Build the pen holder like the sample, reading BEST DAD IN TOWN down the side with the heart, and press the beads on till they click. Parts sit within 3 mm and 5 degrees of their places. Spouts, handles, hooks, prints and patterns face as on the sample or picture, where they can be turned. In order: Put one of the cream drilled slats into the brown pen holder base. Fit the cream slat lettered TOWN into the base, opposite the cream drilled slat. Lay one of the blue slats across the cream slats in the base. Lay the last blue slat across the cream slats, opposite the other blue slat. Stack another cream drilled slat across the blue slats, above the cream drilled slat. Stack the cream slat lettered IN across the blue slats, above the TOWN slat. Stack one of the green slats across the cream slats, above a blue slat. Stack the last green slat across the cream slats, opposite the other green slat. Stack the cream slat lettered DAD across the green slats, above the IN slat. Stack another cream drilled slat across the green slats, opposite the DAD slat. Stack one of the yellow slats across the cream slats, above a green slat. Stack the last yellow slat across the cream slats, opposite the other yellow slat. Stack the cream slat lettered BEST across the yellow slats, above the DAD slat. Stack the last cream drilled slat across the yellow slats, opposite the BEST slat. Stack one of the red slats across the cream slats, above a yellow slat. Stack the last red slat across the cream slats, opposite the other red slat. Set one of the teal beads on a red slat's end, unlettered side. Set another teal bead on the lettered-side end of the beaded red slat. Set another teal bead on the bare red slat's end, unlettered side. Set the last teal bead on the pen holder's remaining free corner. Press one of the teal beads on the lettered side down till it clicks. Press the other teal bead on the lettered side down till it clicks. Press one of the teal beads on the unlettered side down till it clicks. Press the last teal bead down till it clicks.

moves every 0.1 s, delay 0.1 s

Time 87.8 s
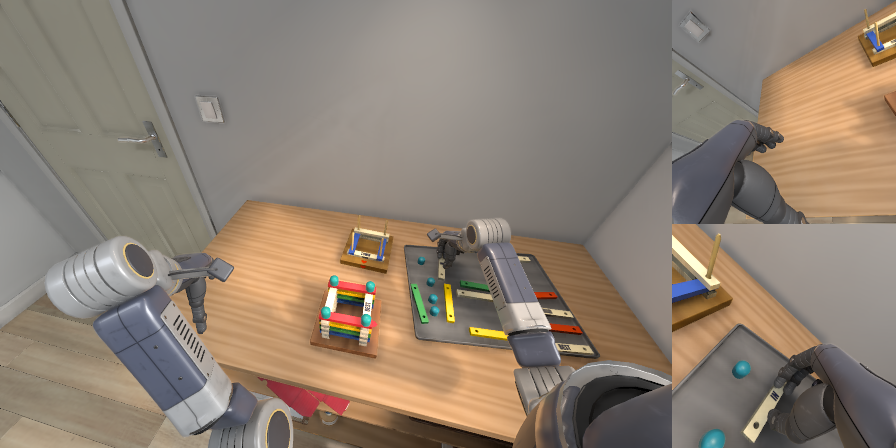C540 R583647382500600499493501600025t515527624i524566625m507566626r490540566l478539560e589618283 L439607323500600500511500401096t515512623i521394624m504394625r487393622l472396602e469620272

R500499499500451500500
R500499500500452500500
R500498500500456501500
R499498499500462501500
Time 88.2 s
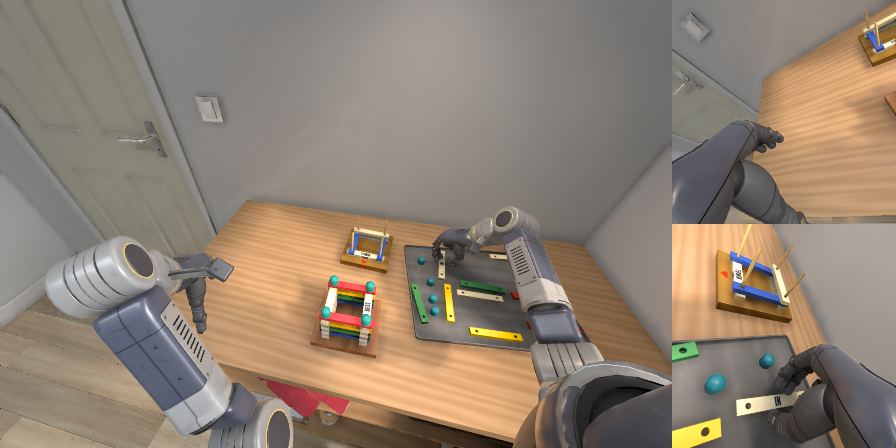C540 R583647382501600499429501570025t515527624i524566625m507566626r490540566l478539560e593606294 L439607323500600500511500401096t515512623i521394624m504394625r487393622l472396602e469620272

R499498499501471500500
R499498499501479500500
R499498498500489500500
R500498498500496500500
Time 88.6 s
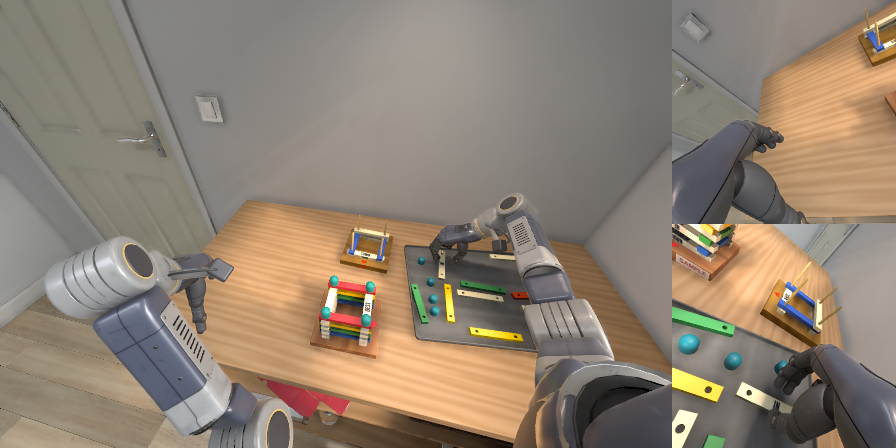C540 R583646382500600500407500538025t515527624i524566625m507566626r490540566l478539560e591598302 L439607323500600500511500401096t515512623i521394624m504394625r487393622l472396602e469620272

hold
hold
R499504499500499500500
R499508499500497500500
